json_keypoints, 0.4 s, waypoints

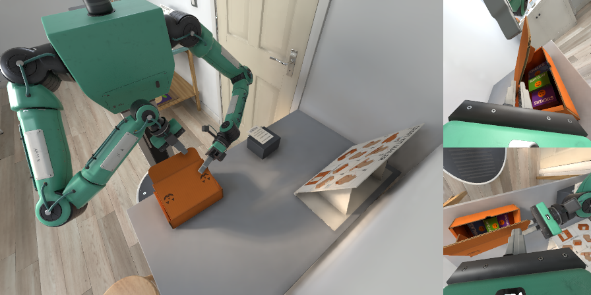R 349 37 986, 21 34 -92, -4 94 34, 0. L 415 63 908, 31 -92 -24, -57 2 -82, 7. Base. Camera 848 -106 1557, -56 35 -75, 58 81 -5
{"right": {"points": [323.2, -4.0, 1095.9, 349.1, 27.6, 982.6, 348.4, 46.4, 989.5]}, "left": {"points": [377.8, 173.4, 936.5, 407.3, 63.3, 896.5, 422.8, 62.7, 919.0]}, "base": [0.0, 0.0, 0.000]}

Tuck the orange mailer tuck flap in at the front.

{"right": {"points": [312.4, -4.2, 1082.0, 338.3, 27.5, 968.8, 337.6, 46.3, 975.7]}, "left": {"points": [377.7, 174.1, 935.4, 409.2, 63.8, 898.9, 420.9, 63.5, 915.7]}, "base": [0.1, 0.2, 0.001]}
